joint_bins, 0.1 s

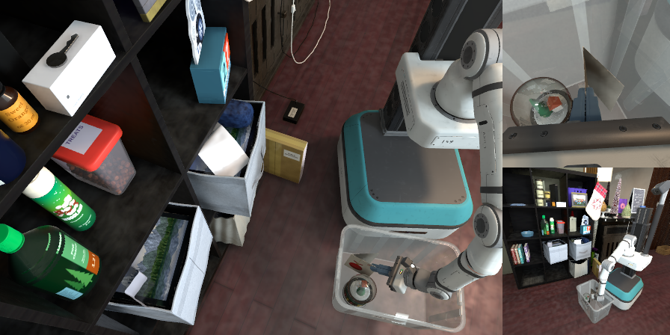R joints -1 109 68 120 -53 -2, 403 -145 147, -36 -70 -62, -88 47 -2, 0. Torso joints 248. Camera 736 -510 1438, -49 -7 -87, -6 100 -5

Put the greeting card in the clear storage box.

128 129 126 128 128 127 0 128
